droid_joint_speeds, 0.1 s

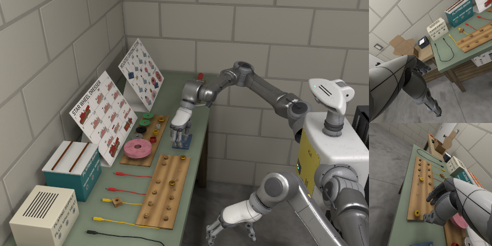R joints 73 77 -57 120 97 -59 6, 599 -219 104, 0 -1 -100, 58 82 -1, 33, tips 14 26 134, 26 75 136, 7 75 136, -11 43 72. L joints 18 89 21 138 89 -93 52, 461 402 201, 0 0 -100, -100 0 0, 104, tips 9 10 133, 25 -112 135, 7 -113 135, -11 -113 131. Torso joints 614. Base. Camera 610 1180 1083, -1 -85 -53, -100 2 0

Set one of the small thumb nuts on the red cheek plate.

[-0.12, -0.04, -0.05, 0.04, -0.16, 0.10, 0.04, 0.68, 0.000, 0.000, 0.000, 0.000, 0.000, 0.000, 0.000, 0.000, 0.000, 0.000, 0.000, 0.000, -0.01, -0.01, 0.01, 0.00, 0.00, 0.00, 0.00, 0.00, 0.000, 0.000, 0.000, 0.000, 0.000, 0.000, 0.000, 0.000, 0.000, 0.000, 0.000, 0.000, 0.001, 0.000, 0.000, 0.00]
